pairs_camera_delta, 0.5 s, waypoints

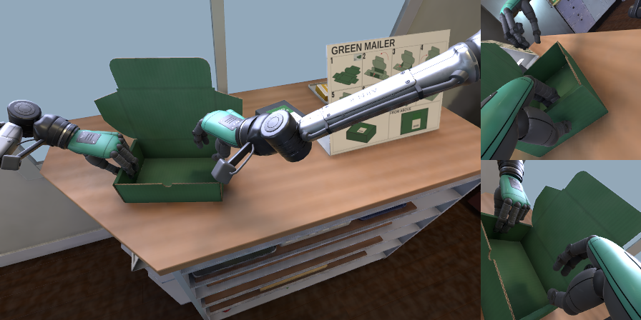R -69 -24 499, -30 41 86, -65 -75 13, 27, tips 15 26 124, 24 68 125, 6 68 126, -10 40 66, -22 39 60. L -287 34 564, 29 64 71, -96 17 23, 4, tips 16 -39 124, 23 -58 124, 8 -57 125, -10 -44 57, -22 -40 54. Base. Head 0 42. Camera 476, 0 -69 -72

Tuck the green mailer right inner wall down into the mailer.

R: position x=-36 y=-72 z=-48 rotation rx=-5.6 ry=+14.1 rz=+10.4 grip=-1 thumb thumb_x=+0 thumb_y=+0 thumb_z=+0 index index_x=+0 index_y=+0 index_z=+0 middle middle_x=+0 middle_y=+0 middle_z=+0 ring ring_x=+0 ring_y=+0 ring_z=+0 little little_x=+0 little_y=+0 little_z=+0 | L: position x=+2 y=+11 z=+9 rotation rx=-2.1 ry=-0.3 rz=+0.0 grip=-4 thumb thumb_x=+4 thumb_y=-36 thumb_z=-20 index index_x=-2 index_y=+14 index_z=-6 middle middle_x=-2 middle_y=+16 middle_z=-9 ring ring_x=+0 ring_y=+0 ring_z=-1 little little_x=+0 little_y=-2 little_z=-3 | base forward=+0 left=+0 turn_left=+0.0 | head pan=+0.0 tilt=-0.1
